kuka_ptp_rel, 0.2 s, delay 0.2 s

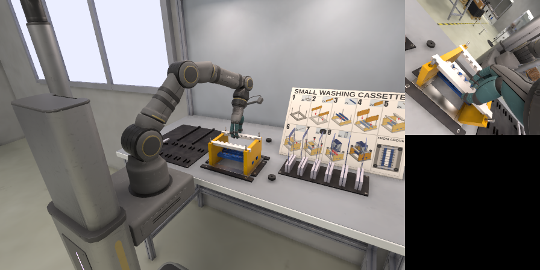R joints 10 41 -7 72 -6 101 161, 441 -141 108, 4 1 -100, -100 -5 -4, 20, tips 14 24 105, 18 57 105, 4 56 105. Torso joints 516. Base. Camera -356 -546 502, 74 55 -40, 56 -82 -8

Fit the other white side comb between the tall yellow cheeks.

PTP_REL {A1 -0.01, A2 0.04, A3 -0.01, A4 0.09, A5 0.01, A6 -0.13, A7 0.01}
GRIP(5.4)
